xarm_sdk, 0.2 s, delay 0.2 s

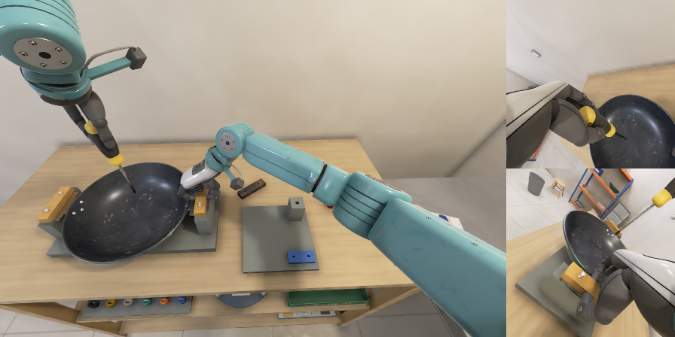R 487 120 108, 1 1 -100, 0 100 1, 13, tips 17 27 107, 17 65 108, 6 45 63. L 479 270 334, 0 0 -100, -63 -77 0, 23, tips 15 -26 124, 23 -64 126, 6 -63 125. Base. Head -3 46. Camera 145 -4 576, 70 -4 -72, -5 -100 0
right.set_servo_cartesian([487.5, 120.0, 108.4, 179.7, 0.4, 179.8])
right.set_gripper_position(117)
right.move_thumb(16.8, 26.8, 106.8)
right.move_index(17.5, 65.4, 107.9)
right.move_middle(6.5, 44.7, 62.9)
left.set_servo_cartesian([478.6, 269.8, 333.6, -179.8, 0.2, -39.3])
left.set_gripper_position(201)
left.move_thumb(15.1, -25.7, 124.4)
left.move_index(23.3, -63.9, 125.8)
left.move_middle(6.0, -62.8, 125.4)
base.move(0.0, 0.0, 0.0)
head.move(-2.9, 45.7)

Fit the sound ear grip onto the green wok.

right.set_servo_cartesian([487.4, 119.9, 108.4, 180.1, -0.2, 179.8])
right.set_gripper_position(128)
right.move_thumb(16.8, 25.8, 106.9)
right.move_index(17.6, 66.4, 107.9)
right.move_middle(6.5, 44.8, 62.8)
left.set_servo_cartesian([478.7, 269.8, 333.9, -179.8, 0.2, -39.3])
left.set_gripper_position(68)
left.move_thumb(17.7, -46.8, 118.3)
left.move_index(22.3, -51.2, 121.8)
left.move_middle(5.6, -54.5, 122.1)
